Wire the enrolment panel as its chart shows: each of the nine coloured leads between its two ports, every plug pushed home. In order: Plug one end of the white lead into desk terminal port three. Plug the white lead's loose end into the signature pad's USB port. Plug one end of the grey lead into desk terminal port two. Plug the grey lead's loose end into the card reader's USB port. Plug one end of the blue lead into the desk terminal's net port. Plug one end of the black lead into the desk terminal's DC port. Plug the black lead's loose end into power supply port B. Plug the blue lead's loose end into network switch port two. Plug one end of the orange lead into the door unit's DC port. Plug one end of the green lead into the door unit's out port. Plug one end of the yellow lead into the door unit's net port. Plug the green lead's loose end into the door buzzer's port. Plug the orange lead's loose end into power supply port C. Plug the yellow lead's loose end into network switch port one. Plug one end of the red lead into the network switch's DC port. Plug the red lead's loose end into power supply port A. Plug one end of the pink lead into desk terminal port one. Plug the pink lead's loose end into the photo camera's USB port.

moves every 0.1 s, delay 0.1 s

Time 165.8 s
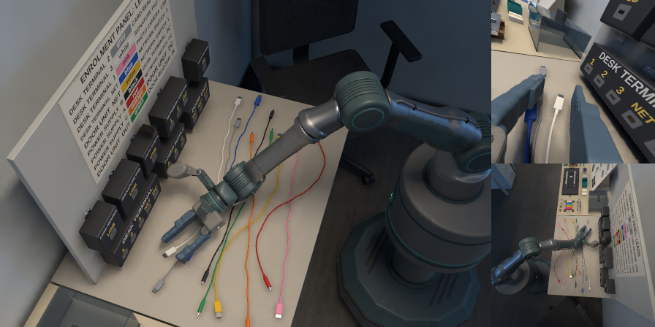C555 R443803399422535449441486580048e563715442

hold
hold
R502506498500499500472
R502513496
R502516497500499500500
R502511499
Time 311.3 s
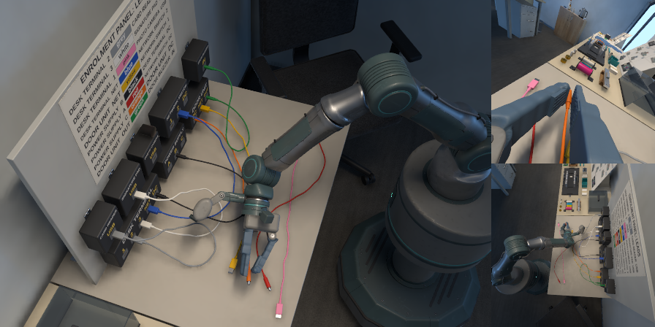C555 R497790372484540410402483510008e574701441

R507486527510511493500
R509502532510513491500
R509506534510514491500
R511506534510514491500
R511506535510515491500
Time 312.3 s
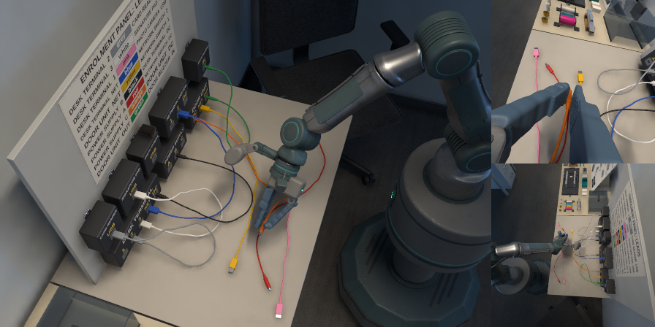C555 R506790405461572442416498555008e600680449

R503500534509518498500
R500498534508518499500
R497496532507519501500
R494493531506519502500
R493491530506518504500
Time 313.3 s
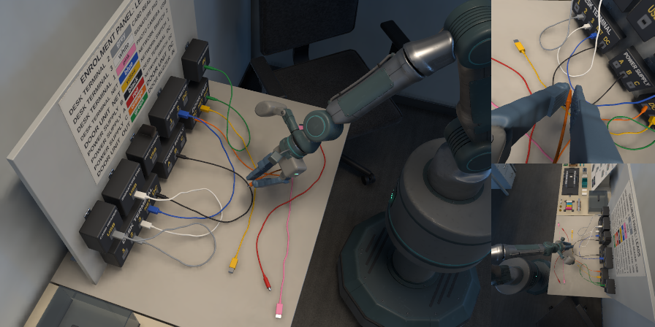C555 R500784436433574492467480592008e614674450

R480480522500516513500
R479480521499515514500
R480480521498514514500
R480480521498514514500
R480481521497513515500
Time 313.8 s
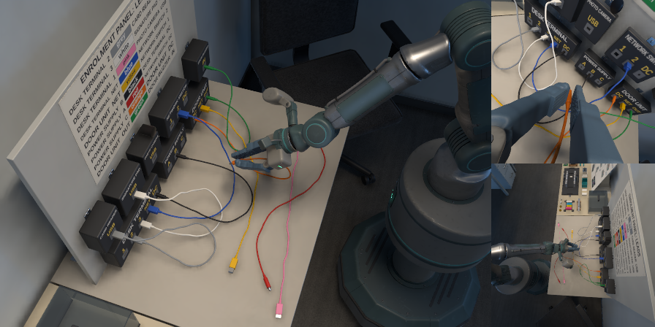C555 R489775447419557511498478597008e612675449

R477487522496513515500
R473495524495512516500
R469509524496511513500
R468526522497509509500
R469538520498507504500
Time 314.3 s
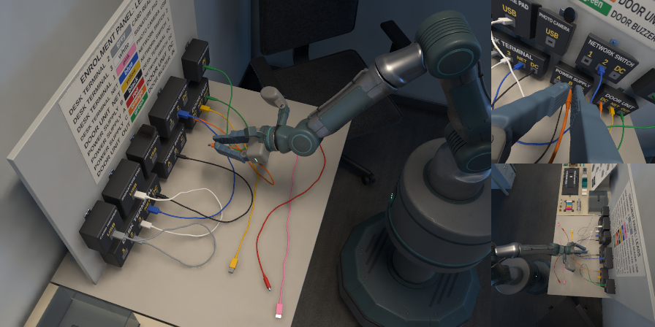C555 R475774459411538527523487596008e600680448

R472543521499506502500
R478541524499505502500
R484536528499505502500
R489528528499505501500
R493520524499505501500
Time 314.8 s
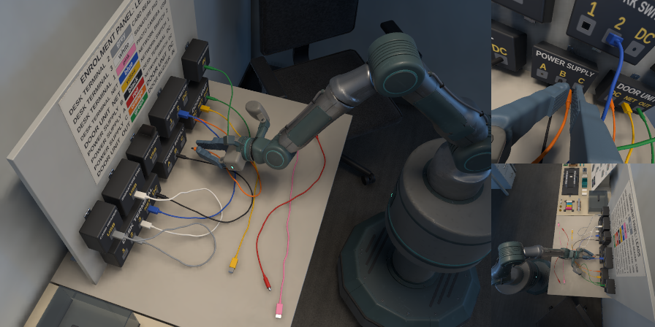C555 R462794472413535535534490594008e578695450

R496512516
R497505508
R498500503
R499498501
hold
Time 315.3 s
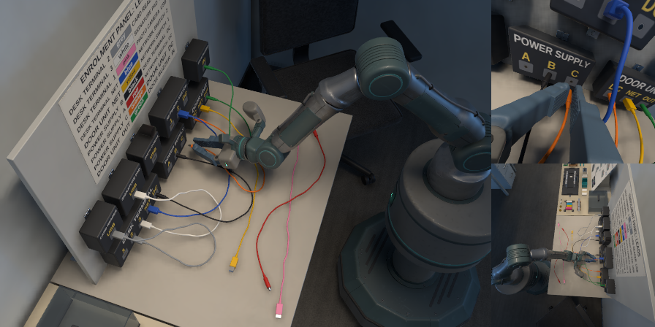C555 R460799477414534537537491593008e573701453

hold
hold
R496498503500503500500
R491497505500506500500
R490498505
R493498503499502500500
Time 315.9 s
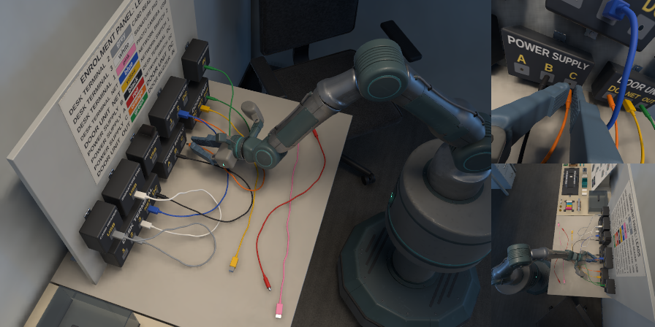C555 R457798479416534541541491591008e572702452

R495497503499501500500
R495497502
R494497503
R492497503
R491497504
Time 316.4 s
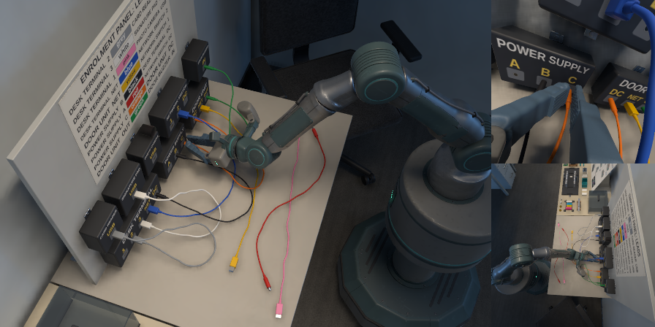C555 R455799480417536543543492590008e570704453

R490498504
R493498503
hold
hold
R497498502
R499498501501500502510
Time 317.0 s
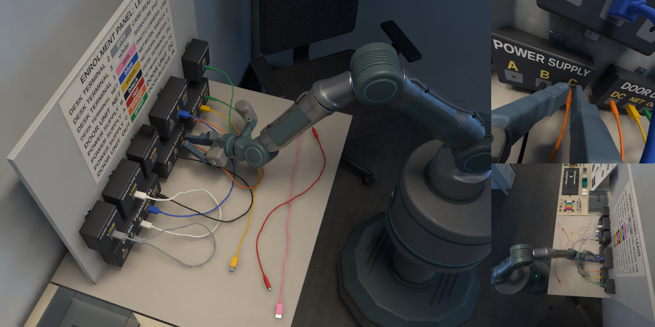C555 R453799480417536542542492590008e570704453

R500498501501500501509
hold
hold
hold
hold
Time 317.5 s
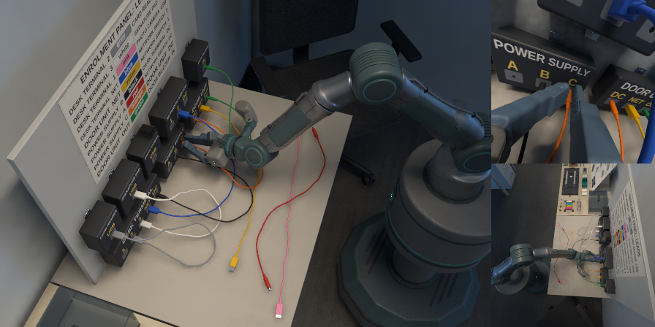C555 R453798480417536543543491590012e570704453

R503496499
R509488496
R517477492500499500500
R527469487500497498500
R534465484500496497500
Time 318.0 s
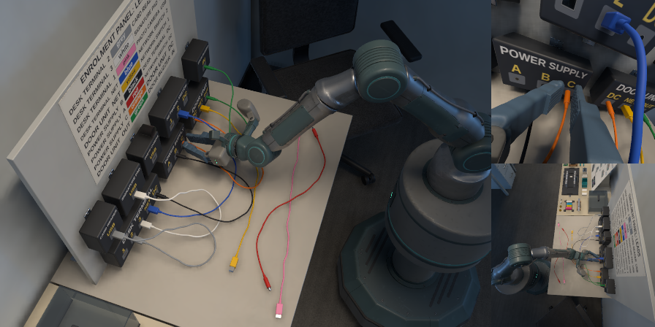C555 R456795479417535542542491590017e573701452

R536462483501496497500
R535459483501495497500
R533459480501493496500
R530462477501492494500
R524475471501489491500
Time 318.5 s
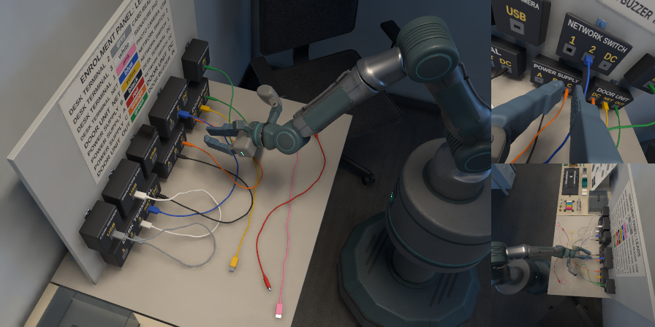C555 R473776469415539535533488594017e595683450

R518488467501487489500
R512500466501485488500
R509506467501485488500
R507509468501484489500
R507509468500483490500
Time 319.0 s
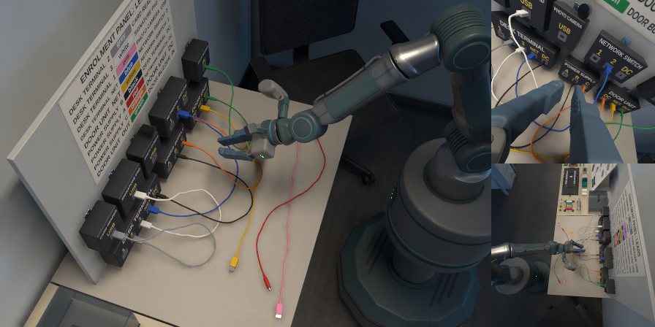C555 R481771453418554517509482598017e608677449

R507509469500483491500
R507508469499483491500
R506508468499482492500
R506507469498482493519
R506506469498482495500
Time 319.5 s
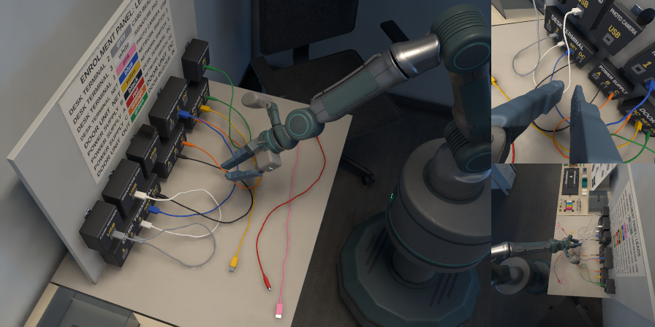C555 R484776437426567493476483596017e607677449

R507505470497481497500
R507504470496481498500
R506503470495481498500
R506503470495481499500
R507503471495481500500
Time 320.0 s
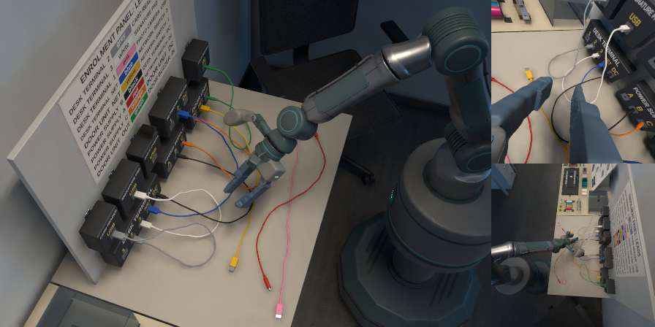C555 R486780421437571467446490583036e603679449

R507502472494482502500
R507501472493483503500
R507501473493483504500
R507501473492483505500
R507501473491483505500
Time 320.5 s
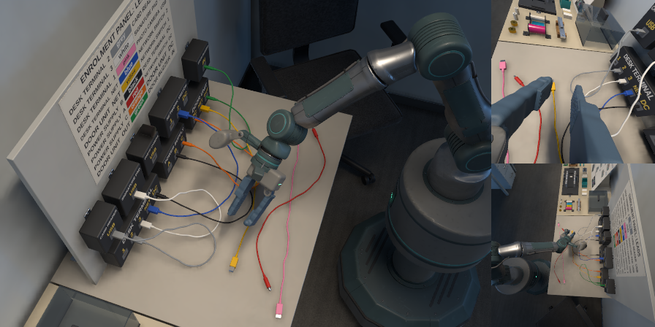C555 R489782405449564442422495563036e596682449

R506500473491484506500
R505502474491485507500
R504506475490485508500
R499516478489487507500
R493525483489489506500
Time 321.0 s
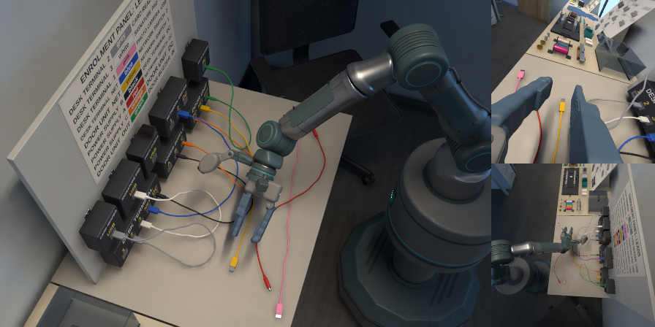C555 R491783392463549421408493539036e586689448

R489534493491493504500
R486535501494497502500
R488530505
R491521504498500500500
R496511503
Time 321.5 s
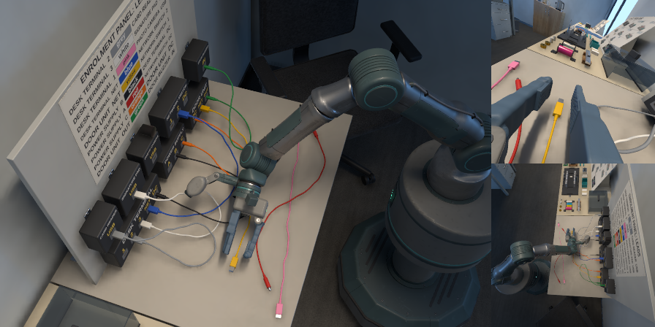C555 R485799388469536412405492530036e569706449

hold
R501498500
hold
R501499500500500500484
R505504500
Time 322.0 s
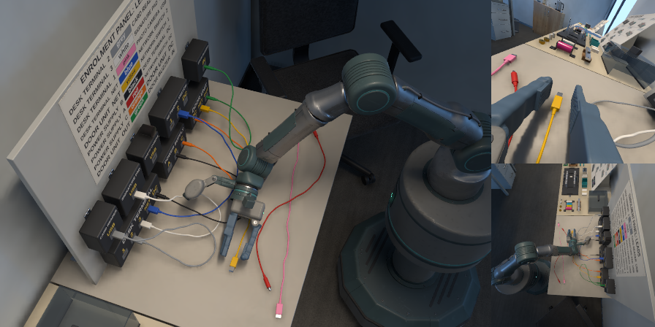C555 R483802389469536412405492530036e566709449

R509509500500501500500
R509511500
R506509500
R503508501
R502506500
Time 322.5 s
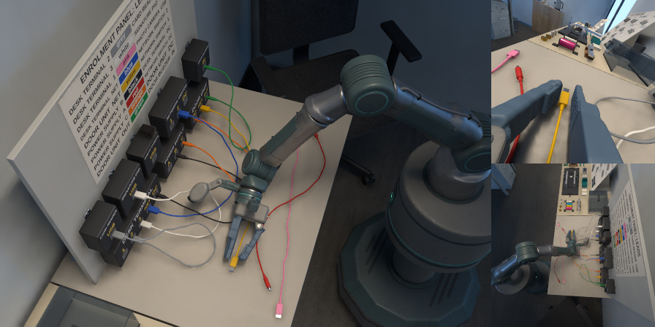C555 R486807389468536412405492531020e566710449

R501505500
R501504500
hold
hold
R501502501501500500480
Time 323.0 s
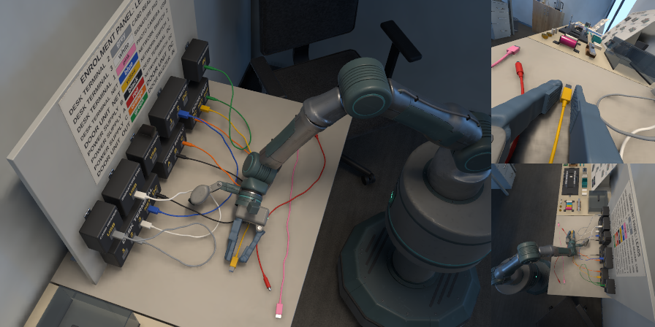C555 R486809388469535412405492531020e564712449

hold
hold
hold
hold
hold
R501494501
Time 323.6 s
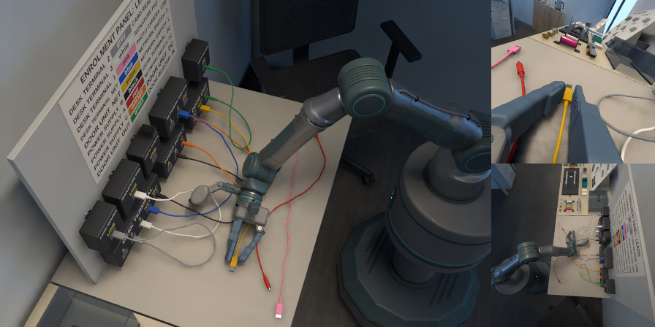C555 R486809388469535412405492530015e564712449

R503482500501501501500
R507466499502501501500
R512454497503501501500
R517450501505503500500
R522453507507506497500
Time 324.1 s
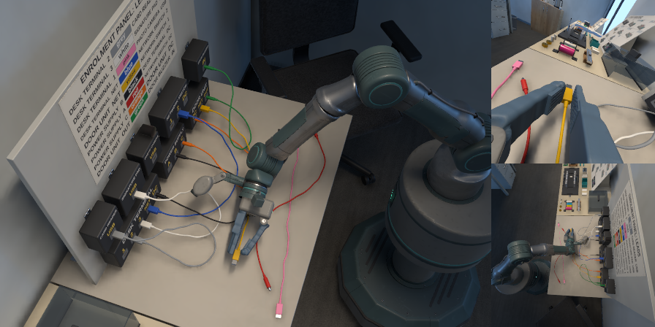C555 R489796388467538414406490532015e572702448

R526462516508508494500
R527474523509511492500
R527484529509513491500
R527490531509514491500
R526494532508514491500
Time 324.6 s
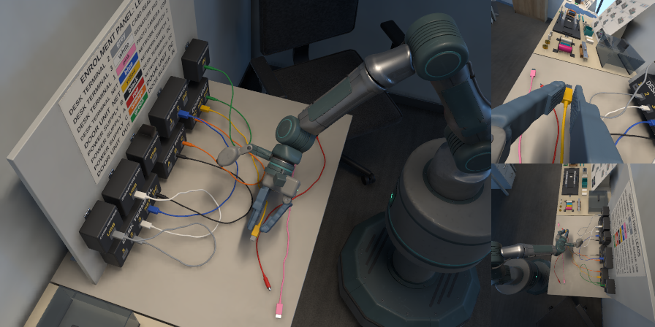C555 R502781398457554427413496548015e596682450

R524496532508515491500
R521496533508516493500
R516495533508516494500
R510495533507517496500
R504495532507518497500
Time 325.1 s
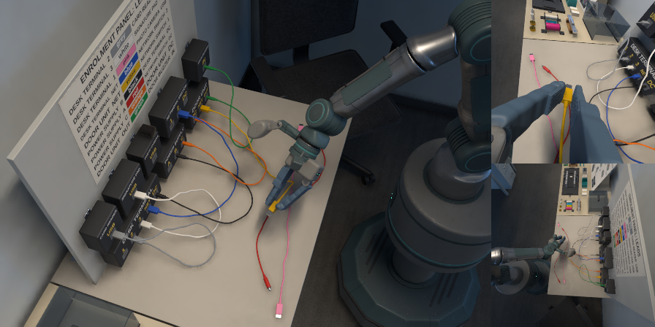C555 R513779414448568448429498570015e616673452

R499494532507518499500
R493492532506518500500
R487491531505519501500
R482491530504519502500
R477491529504518504500
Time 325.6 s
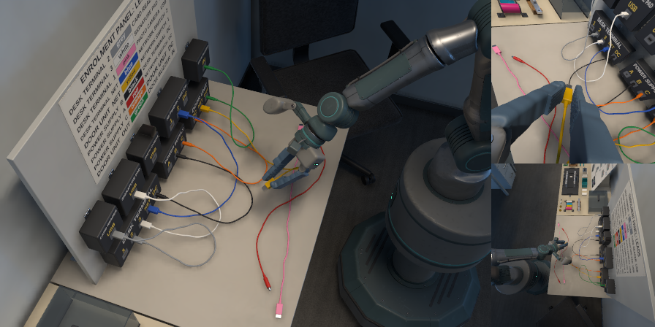C555 R510776430436572474455491589015e625671452

R473491529503518505500
R469490529502518506500
R466488528502518507500
R463488527502518508500
R461488526501518510500
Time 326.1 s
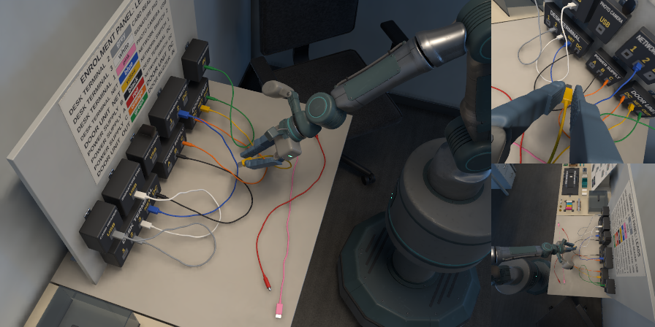C555 R494772445425566499485485598015e620672451

R459487526500517512500
R459486526500516512500
R460487526500516513500
R461489525499515514500
R463492523499514514500
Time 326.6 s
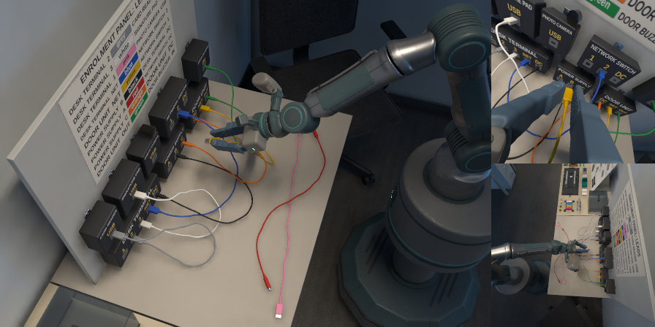C555 R474766459417551523517485597015e606677450

R466495522499512513500
R472501517499510511500
R480508511499507508500
R487510506499504504500
R493505503
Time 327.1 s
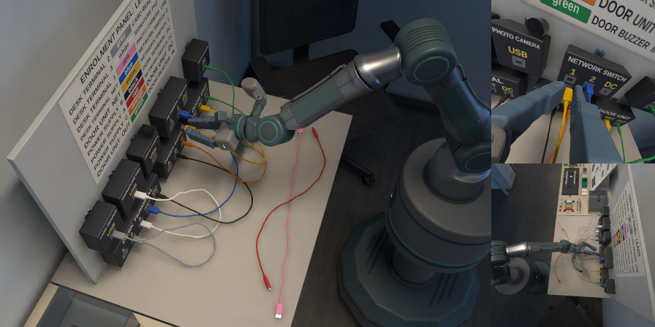C555 R459767468414536537537492593015e591685449

R497500502
R500499501
R500499501
hold
hold
